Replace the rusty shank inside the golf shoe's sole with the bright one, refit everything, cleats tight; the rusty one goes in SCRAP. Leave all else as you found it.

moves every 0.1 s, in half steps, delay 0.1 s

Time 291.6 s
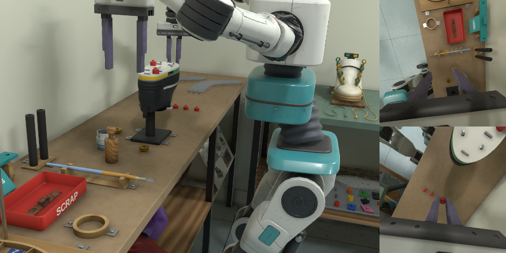C519 R485576646499600500403499476020e548505687 L462552499500600500404500527070e507513446

R502410454502388500500e480472476
R503424442500390498500e475474471
R504448419500390498500e463480463
R506472398500390500500e451486456
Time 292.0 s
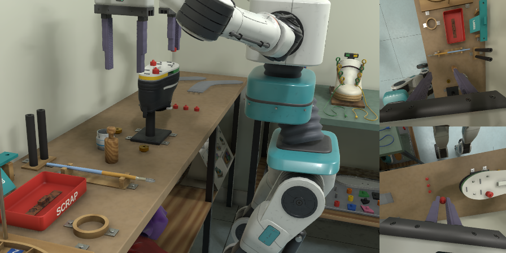C519 R485558635500600500453500412020e545498682 L462552499500600500404500527070e507513446

R505494386500392500500e443494449
R505510386500396500500e441502448
R505520415498414500500e454510461
R503526448498438500500e470516478
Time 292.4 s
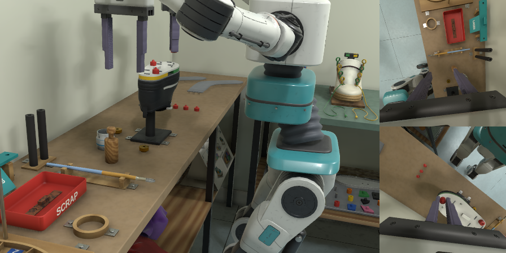C519 R486557611500600501530501405020e533496671 L462552499500600500404500527070e507513446

R501528477498468500500e486516493
R499526494
R500524500
R500520502
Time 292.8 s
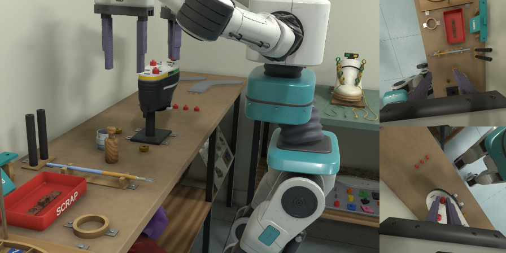C519 R487563607500600500550500413020e529499669 L462552499500600500404500527070e507513446

R500512502500500500500
hold
hold
R500502500500550500500
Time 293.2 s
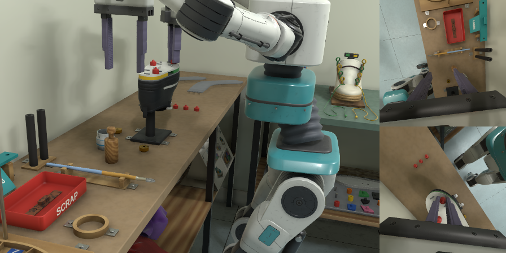C519 R487565607500600500550500413020e528501669 L462552499500600500404500527070e507513446

R500502500500600500500e507478494
R500502500500618500500
R500502500500618500500
R500502500500618500500e508474490
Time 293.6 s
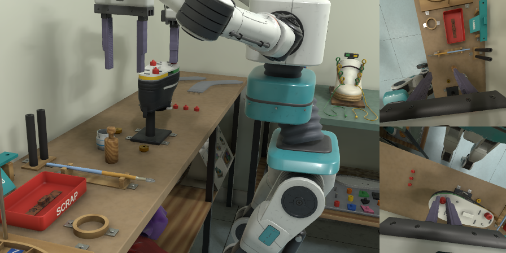C519 R487565607500600500482500402020e530497669 L462552499500600500404500527070e507513446

R500502500500620500500
R500502500500620500500
R500502500500620498500e509472488
R500502502500620498500
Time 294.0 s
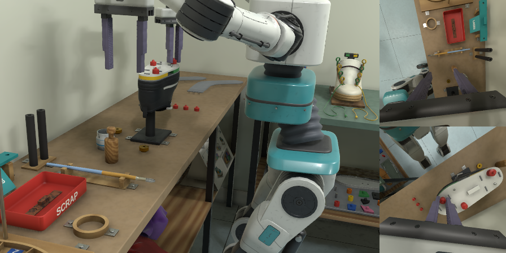C519 R487565607500600500412499453020e532492667 L462552499500600500404500527070e507513446

R500502502502620500500
R500502502502618500500e512466481
R500502502500618500500
R500502502500620500500
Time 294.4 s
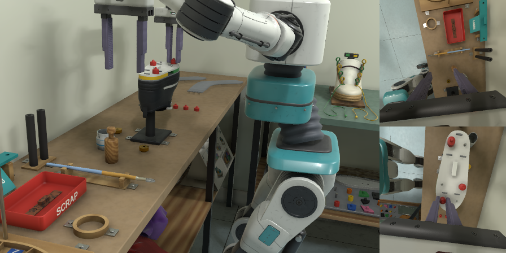C519 R487565607500600500408500539020e534485664 L462552499500600500404500527070e507513446

R500502502500620498500e513468475
R500502502500620498500
R500500502502620500500
R500500502502618500500e515464466
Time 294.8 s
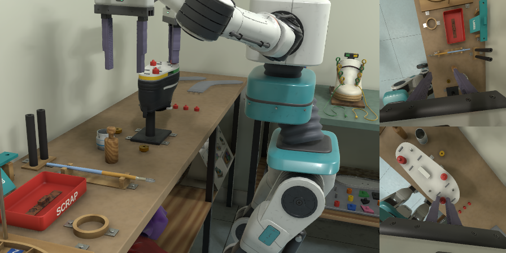C519 R487565607500600500474500597020e537478659 L462552499500600500404500527070e507513446

R500500502500618500500
R500500502502620500500
R500500502502620500500e510480473
R500500502500618500500e504494489
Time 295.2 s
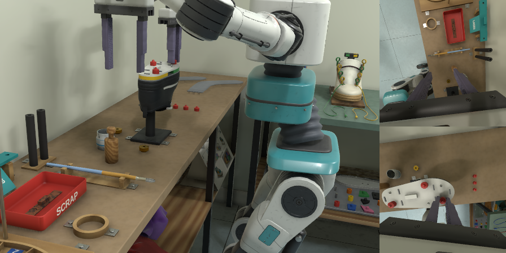C519 R487565607500600500559500581020e541471652 L462552499500600500404500527070e507512446

R500500502500618500500e499500496
R500500502502620500500e498500498
R500500502502612500510
R498500502500570500500e503492487
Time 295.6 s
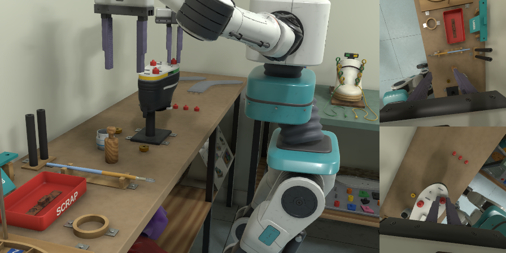C519 R487565607500600500600500505020e542470651 L462552499500600500404500527070e507513446

hold
hold
R502500498500492500500e494508508
R502500498500450500500e483528533
